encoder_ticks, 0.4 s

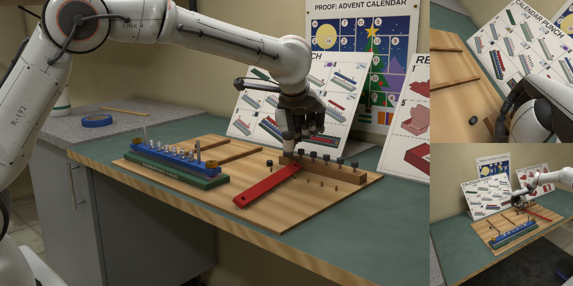R joints 20 29 80 25 57 -85, 754 -115 896, 6 3 -100, 88 48 7, 7, tips 24 46 154, 25 88 157, 9 61 105, -14 57 94, -30 55 85. Torso joints 363. Base. Camera -57 -750 1229, 63 72 -28, 74 -67 -5
2274,2378,2954,2331,2702,1085,7,24,46,154,25,88,157,9,61,105,-14,57,94,-30,55,85,363,0,0,2048

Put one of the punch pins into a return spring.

2274,2378,2955,2331,2702,1085,1,24,49,154,26,80,157,9,61,105,-14,57,93,-30,55,84,363,0,0,2048
